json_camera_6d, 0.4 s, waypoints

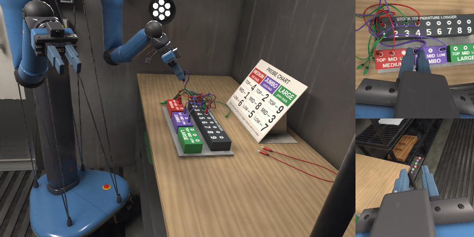R -251 -121 623, 54 70 -46, -78 21 -60, 27. L 16 -185 1183, 51 78 36, -4 45 -89, 10. Base. Camera 581, 10 -89 -44
{"right": {"position": [-0.251, -0.121, 0.623], "rotation": [0.321, -0.683, -0.656, -0.775, 0.209, -0.596], "gripper": 0.027}, "left": {"position": [0.016, -0.185, 1.183], "rotation": [0.860, -0.438, -0.261, -0.044, 0.446, -0.894], "gripper": 0.010}, "base": [0.000, 0.000, 0.000]}

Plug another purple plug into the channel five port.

{"right": {"position": [-0.250, -0.121, 0.623], "rotation": [0.321, -0.683, -0.657, -0.775, 0.209, -0.596], "gripper": 0.027}, "left": {"position": [0.054, -0.122, 1.152], "rotation": [0.860, -0.438, -0.262, -0.044, 0.447, -0.894], "gripper": 0.000}, "base": [0.000, 0.000, 0.000]}
